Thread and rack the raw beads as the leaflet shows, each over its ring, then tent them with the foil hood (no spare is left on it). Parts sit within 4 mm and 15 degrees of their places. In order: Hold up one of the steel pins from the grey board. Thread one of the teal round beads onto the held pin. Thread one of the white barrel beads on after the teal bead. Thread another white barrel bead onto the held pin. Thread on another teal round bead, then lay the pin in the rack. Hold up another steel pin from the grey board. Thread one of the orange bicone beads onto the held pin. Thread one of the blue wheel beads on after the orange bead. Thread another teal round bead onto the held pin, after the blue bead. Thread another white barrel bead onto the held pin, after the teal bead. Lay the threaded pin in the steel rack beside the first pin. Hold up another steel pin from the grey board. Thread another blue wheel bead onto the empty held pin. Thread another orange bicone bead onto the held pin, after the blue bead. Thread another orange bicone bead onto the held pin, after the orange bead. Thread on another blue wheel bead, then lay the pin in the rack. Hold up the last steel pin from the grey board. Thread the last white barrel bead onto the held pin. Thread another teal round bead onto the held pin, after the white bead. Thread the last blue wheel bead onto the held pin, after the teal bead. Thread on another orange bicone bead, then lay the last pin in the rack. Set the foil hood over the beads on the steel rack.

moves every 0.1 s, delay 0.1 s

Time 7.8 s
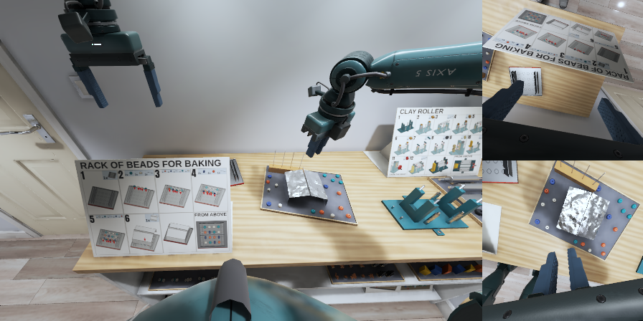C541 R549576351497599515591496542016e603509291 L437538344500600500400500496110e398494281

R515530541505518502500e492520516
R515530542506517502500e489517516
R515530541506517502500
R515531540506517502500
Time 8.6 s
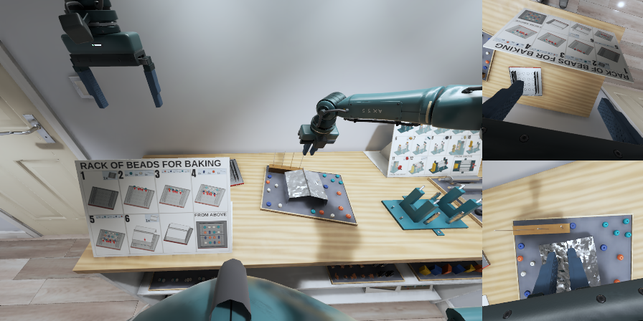C541 R560601382502596528600500496016e593525303 L437538344500600500400500496110e398495280

hold
hold
hold
R500501505
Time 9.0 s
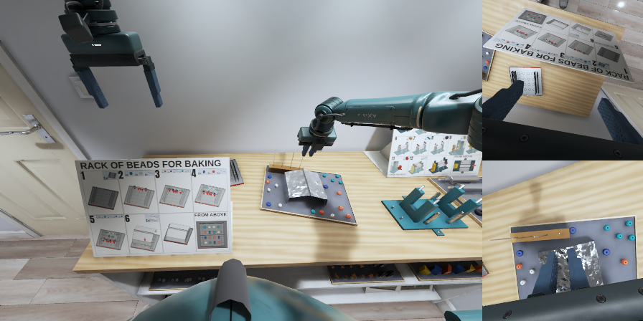C541 R561603383501596529600500495016e593525304 L437538344500600500400500496110e398495281

R500504510
R500510516
R501515518
R501515512
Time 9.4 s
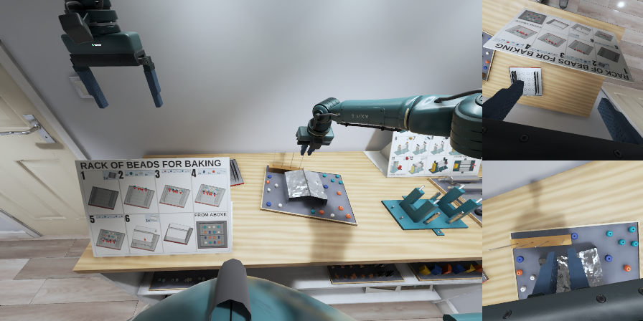C541 R561606389501596529600500495016e588530307 L437538344500600500400500496110e398495281

R501512505
R501506501
hold
R500500500
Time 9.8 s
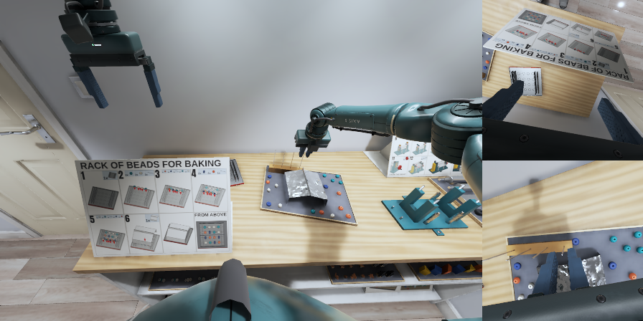C541 R561610390501596529600500495016e587532308 L437538344500600500400500496110e398495281

hold
R500500500500500499484
hold
R500500500500500500500
R500500500
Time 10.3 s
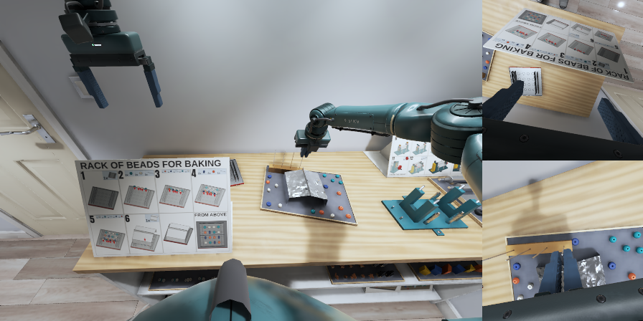C541 R561610390502596529600499495001e587532308 L437538344500600500400500496110e398495281

hold
R500499499502500500500
R500498497504500500500
R501493497
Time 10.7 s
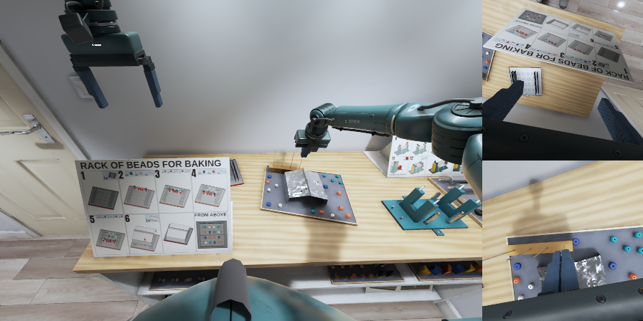C541 R561609389501595531600500495001e589531307 L437538344500600500400500496110e398495281

R500490499
R500492500
hold
R500500500
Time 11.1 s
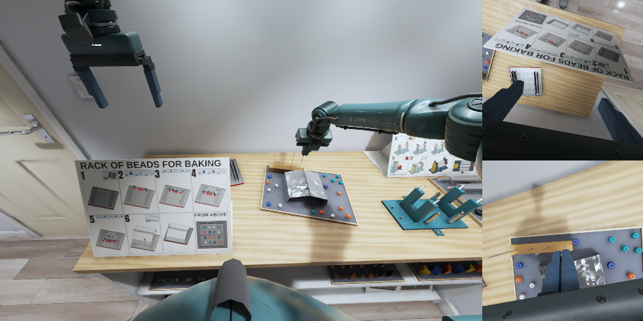C541 R561606389501595533600500495001e590530306 L437538344500600500400500496110e398495281

hold
R500499500 L500500500500498500460
R500494500 L500500500500490500460
R500487500 L500500500500481500460
R500479500 L500500500500471500460
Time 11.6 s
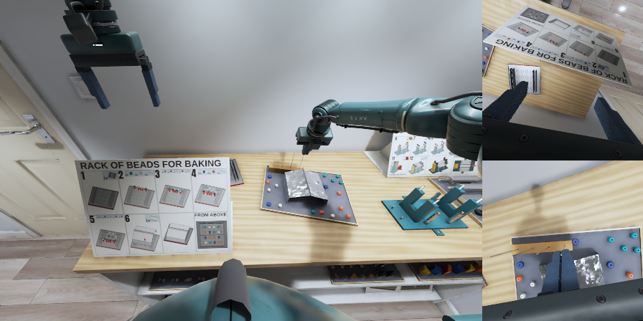C541 R561604389501595533600500495001e590528306 L437538344500600500402500481089e398494280

R498474499 L500500500500465500460
R491475497500500505500 L500500500500468500460e504493496
R483479495499500511500e506491495 L501501500500474500460
R478486493498500515500 L504504503500483499460
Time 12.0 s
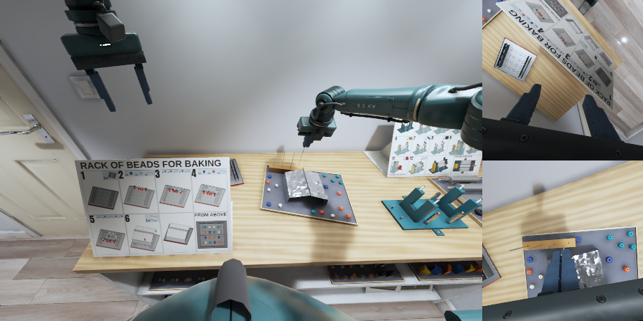C541 R558594388494595532600508495001e592524304 L437538344500600500420499440053e400492279

R474491493498500517500 L509509508500489498465
R472496492497500518500 L515518515499488498500
R472496492497499519500 L521524519498485497500
R472496492498499519500 L525527522498483496500
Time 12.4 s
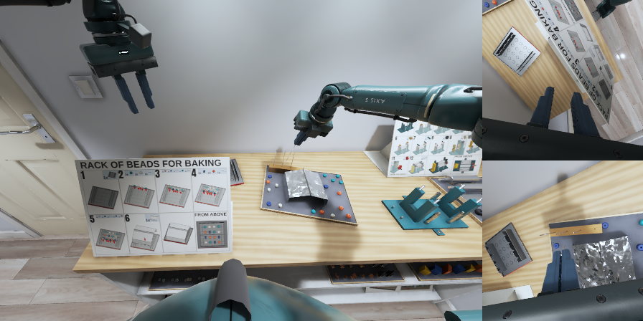C541 R546590384470591529594533495001e596526302 L443545349503600498433501426019e404494285

R472498491498500518500 L525528522499482496500
R471499490498500518500 L524529521499482496500
R472501491498500518500 L522530520499482496500
R472502491498499519500 L521532519499482496500e517513516
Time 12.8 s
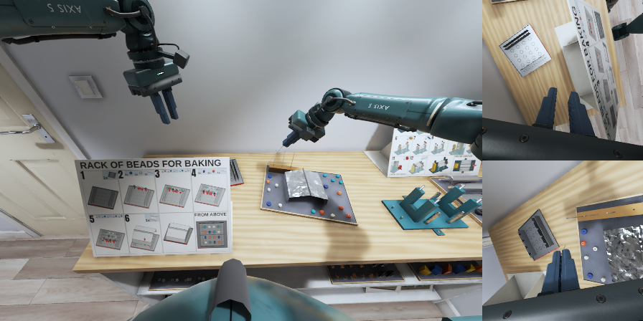C541 R534589381447581526583556494001e599532301 L454557358509600498455502411018e412500294

R473502491498499519500 L520534517499482496500
R473502491498499518500 L519536516499482496500
R472502491498500518500 L518536516499482496500
R472503490497500518500 L517536517499482496500e510526515
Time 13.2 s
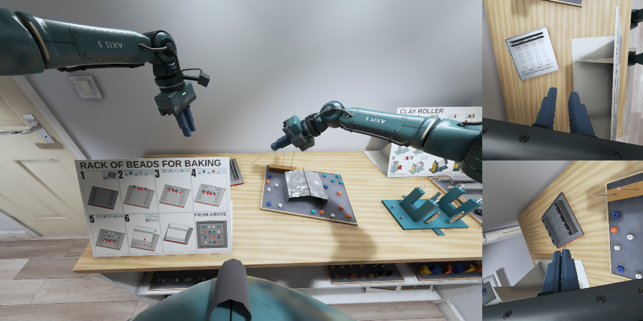C541 R523590377427564523565576492001e600541300 L462572365515599499481502402018e418507300

R473503490497499519500 L518537516499482497500e511527514
R472502491498499519500 L517538515499482497500e513526513
R472502491498500518500 L516538514499484497500e515525511
R473501491498500518500 L510532510500489497500e510518507
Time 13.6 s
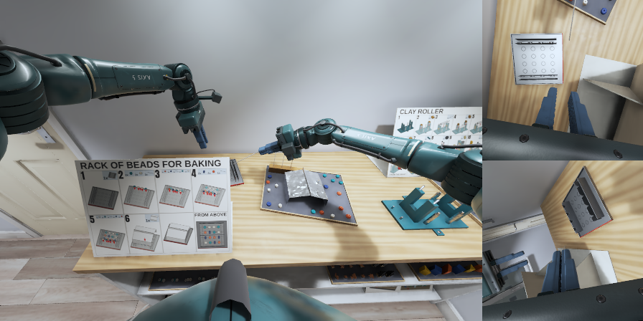C541 R511591373412544520542590489001e599553299 L469588372520598501506500400018e424519306

R475502492498499517500 L505523505500495498500e505513504
R481502495499500513500 L502512501
R487501497499500509500
R494500499
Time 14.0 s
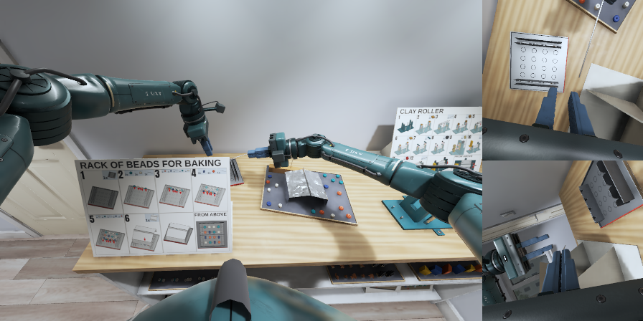C541 R503592371405526519524596487001e596563298 L471595373521598502511500401018e426522307

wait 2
R500500500
L500500499
L505502493500499500500
L509505486
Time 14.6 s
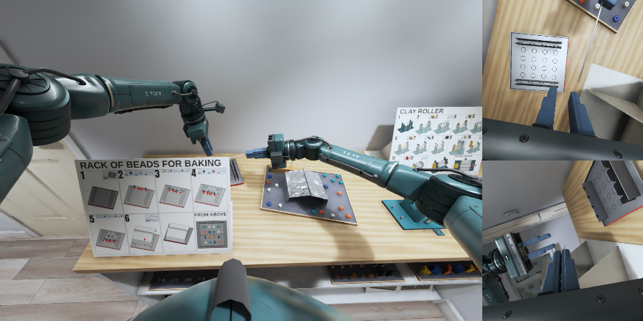C541 R502592370405525519523596487001e596563298 L471595372521598502511500401018e425521306

L511509486
L508513490
L506515495
L504513499
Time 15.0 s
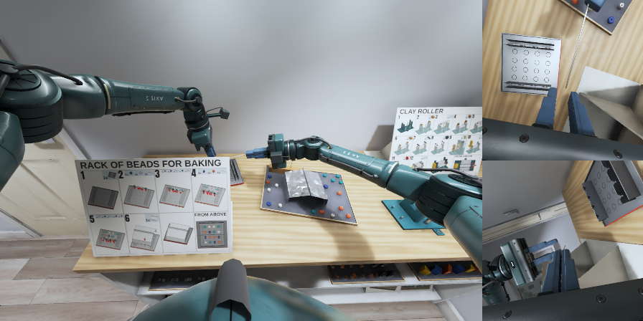C541 R502592370405525519523596487001e596563298 L475599367521598502512500401018e424521306

L502508500
hold
hold
hold
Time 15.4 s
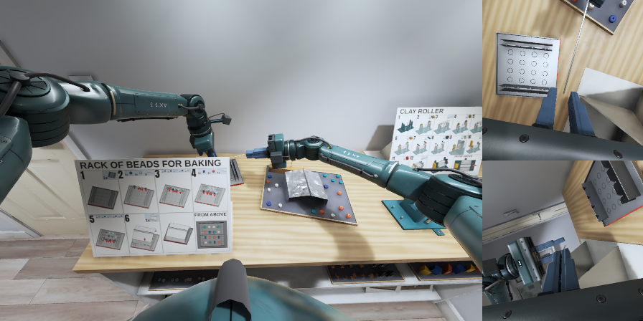C541 R502592370405525519523596487001e596563298 L475602367521598502512500401018e425523307

L500500500501500500481
hold
hold
hold
hold
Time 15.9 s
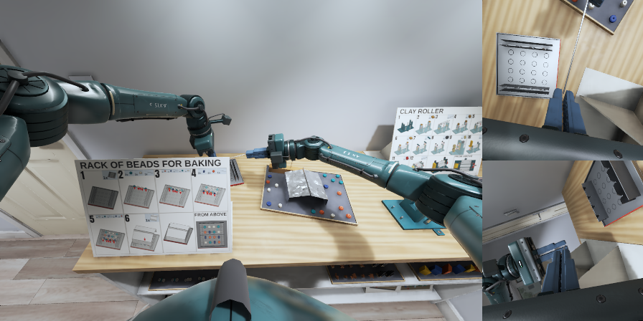C541 R502592370405525519523596487001e596563298 L475602367521598503512501401001e424522307

hold
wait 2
R500500500500500501522
hold
R500500500500500500500
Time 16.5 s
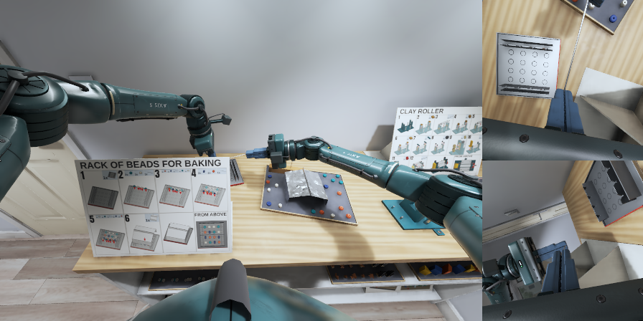C541 R502592370405524519522597487010e596564298 L475602367521598503512501401000e424522307

hold
hold
hold
R505499498
R513496495500500499500
